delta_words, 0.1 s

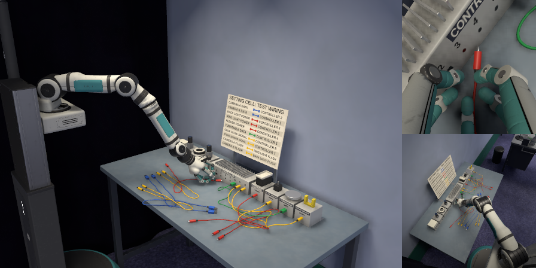R 45 905 1815, 66 72 22, -68 69 -23, 29, tips 0 -24 146, 23 -7 147, 14 16 145, -14 16 145, -23 -8 147. Base. Camera 1748, 0 34 94, 100 0 0

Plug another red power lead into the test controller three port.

R right 1 down 5 close 2t500504500i496501500m498501502r503500501l504501500 B500500500
